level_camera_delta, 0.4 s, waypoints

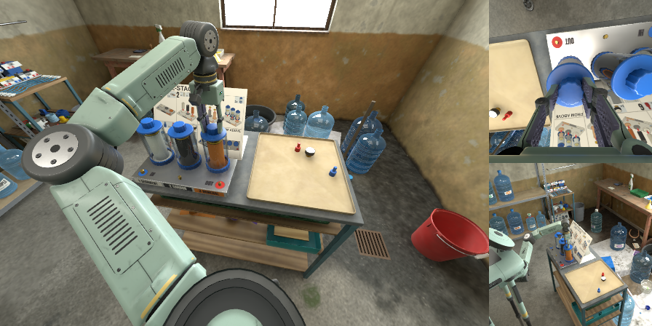R -108 333 512, 0 100 0, -95 0 30, 40. Camera 557, 0 70 71, 100 0 0

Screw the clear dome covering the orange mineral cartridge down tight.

R499501501501430500511
